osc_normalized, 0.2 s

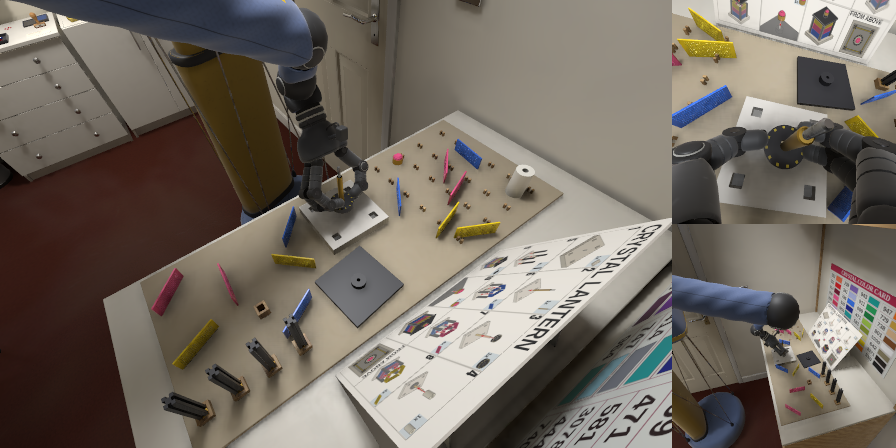R 661 -318 948, 57 -23 -79, -21 -97 13, 36, tips 0 -30 159, 15 24 159, -15 34 162. Base. Camera 952 -676 1472, -41 45 -79, 80 60 -7

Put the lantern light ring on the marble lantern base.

[-0.002, -0.001, -0.095, 0.000, 0.000, 0.000, 0.72, 0.000, 0.007, -0.003, 0.000, -0.009, -0.001, 0.000, -0.006, -0.003, 0.000, 0.000, 0.000]
